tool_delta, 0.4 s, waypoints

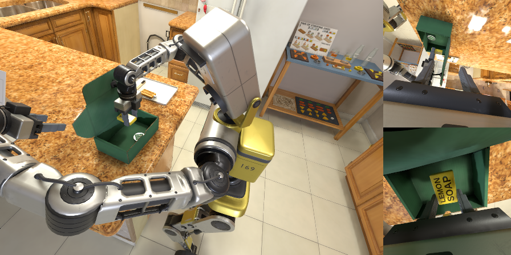R -185 568 598, 0 100 0, 39 0 92, 44. L -354 425 402, 31 65 70, -92 0 40, 60. Base. Camera 677, 9 69 71, 99 -13 0

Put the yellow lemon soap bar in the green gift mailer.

R504500529500500500494 L500500500500500500500 B500500500
